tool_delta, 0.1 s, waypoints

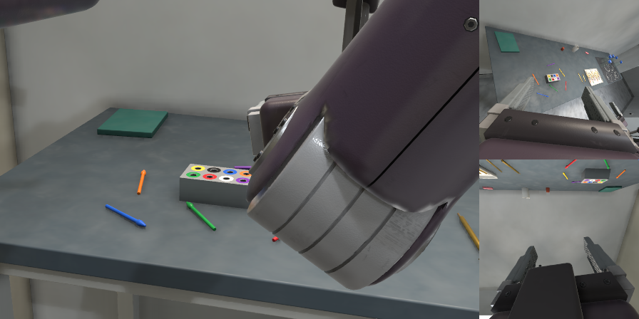R 86 114 427, 18 11 98, -97 19 16, 94. L -289 -32 657, 72 53 45, 68 -42 -60, 94. Camera 341, 1 35 94, 100 -4 0

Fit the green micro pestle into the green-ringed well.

R510537557481515500500 L501500500500500500500
